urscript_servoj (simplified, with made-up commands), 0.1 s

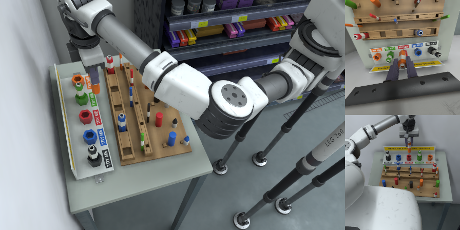R joints -28 103 82 83 78 101 115, 786 -137 198, -1 1 -100, -16 99 1, 19. Torso joints 635. Base. Camera 787 392 776, -25 -52 -82, -95 28 11
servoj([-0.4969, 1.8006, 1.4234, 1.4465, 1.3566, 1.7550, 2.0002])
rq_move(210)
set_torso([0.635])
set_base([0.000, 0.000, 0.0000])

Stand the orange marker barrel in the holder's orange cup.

servoj([-0.3382, 1.7958, 1.4592, 1.2899, 1.3835, 1.7453, 2.0411])
rq_move(233)
set_base([0.000, 0.000, -0.0001])
